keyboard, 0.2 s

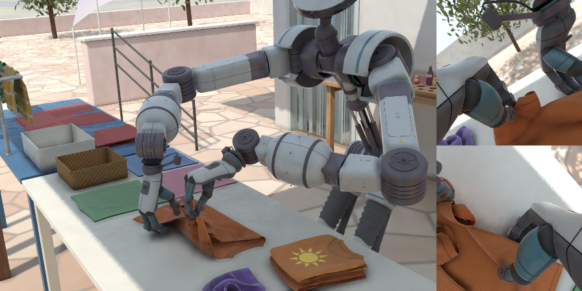R -190 707 1502, 41 83 38, -60 56 -57, 44, tips 21 26 154, 30 90 154, 6 91 154. L -107 632 1385, -32 93 -20, 78 38 50, 0, tips 21 -46 154, 30 -64 155, 6 -61 153. Base. Camera 747, -2 30 95, 100 5 0

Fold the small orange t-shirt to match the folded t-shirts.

R> a7 w13 q1
